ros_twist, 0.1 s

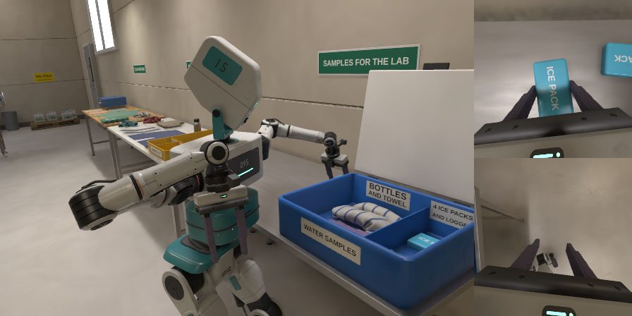R 309 -312 212, 18 -11 -98, -54 -84 0, 69. L 216 748 32, 8 33 -94, 97 -23 0, 85. Base. Camera 799 -906 687, -58 77 -28, 81 58 -7

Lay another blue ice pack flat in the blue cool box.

right_twist: {linear: {x: 0.000, y: 0.000, z: 0.000}, angular: {x: 0.00, y: 0.00, z: 0.00}}
right_gripper: {position: 0.069}
left_twist: {linear: {x: -0.018, y: -0.058, z: 0.151}, angular: {x: 0.00, y: -0.01, z: -0.13}}
left_gripper: {position: 0.077}
cmd_vel: {linear: {x: 0.000, y: 0.000}, angular: {z: 0.00}}
